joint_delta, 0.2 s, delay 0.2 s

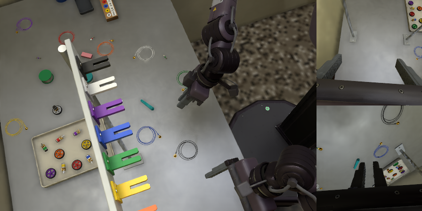R joints -3 55 -37 126 -19 -68 -57, 413 -209 120, 54 -9 -83, 61 73 32, 15. L joints 3 -5 -3 123 -66 -88 -124, 496 99 258, 60 -14 -79, -22 -98 0, 110. Torso joints 802. Camera 618 131 1020, -14 -37 -92, -87 49 -7

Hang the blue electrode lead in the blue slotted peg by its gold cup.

R453386596468475485573500 L472508479516496460515500 T501
